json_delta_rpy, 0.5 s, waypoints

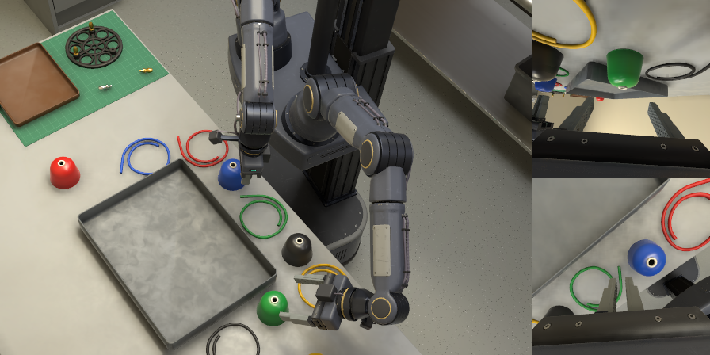R 321 269 88, 8 -3 -100, -38 -93 0, 13. L 370 606 100, 59 -64 -49, 74 67 0, 85. Camera 835 1185 1630, -30 -48 -83, -89 45 6

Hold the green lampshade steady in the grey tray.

{"right": {"position": {"x": 0.5, "y": 0.2, "z": -13.8}, "rotation": {"roll": 0.0, "pitch": -0.2, "yaw": 0.1}}, "left": {"position": {"x": 2.4, "y": 1.9, "z": -3.1}, "rotation": {"roll": 0.2, "pitch": 0.6, "yaw": -0.1}}}
